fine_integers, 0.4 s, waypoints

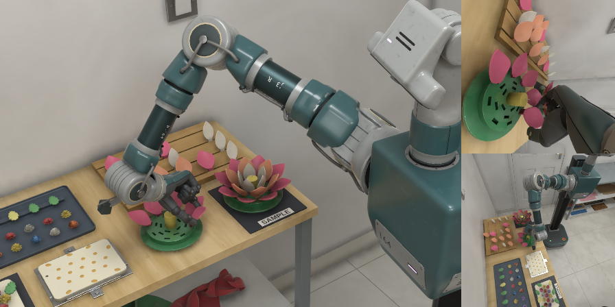R 302 -455 61, -54 27 -80, -48 -88 2, 27, tips 15 18 124, 15 75 125, 6 45 64, -10 42 57, -21 41 52. Base. Camera 659 681 1035, -30 -76 -57, -91 40 -5
30202,-45476,6109,-27625,7137,9372,2694,1532,1780,12403,1546,7485,12533,605,4463,6438,-1039,4161,5747,-2149,4080,5217,0,0,0

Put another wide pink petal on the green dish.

30195,-45471,5800,-27627,7139,9371,1156,1615,2356,12357,1578,6978,12489,604,4464,6429,-1057,4182,5721,-2111,4078,5210,0,-1,4
